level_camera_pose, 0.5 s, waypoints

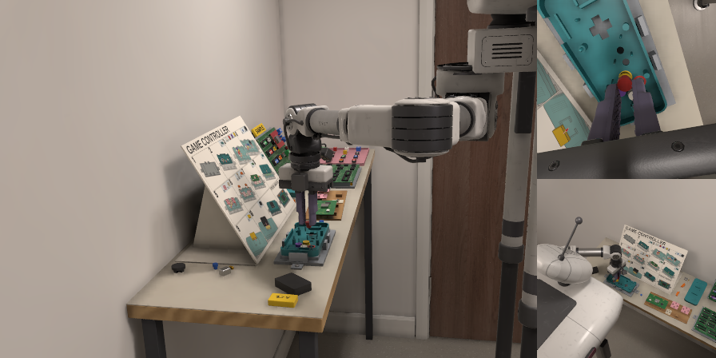R 65 406 1191, 0 100 0, 90 0 -43, 14. Base. Camera 483, -1 25 97, 100 6 0
R516601548500600500590500457014 B500500500

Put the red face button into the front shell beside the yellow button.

R517605541501600500597500476012 B499500500
